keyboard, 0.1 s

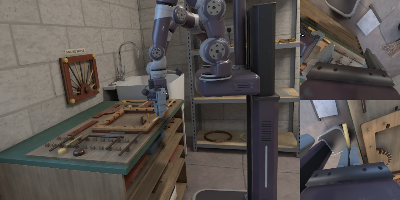R 13 338 1131, 0 100 0, -88 0 47, 8. L 23 259 1005, -1 100 0, 7 1 -100, 94. Base. Camera 435, -2 22 97, 99 10 0

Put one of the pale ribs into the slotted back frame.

R> x8 B -1 0 -1.1
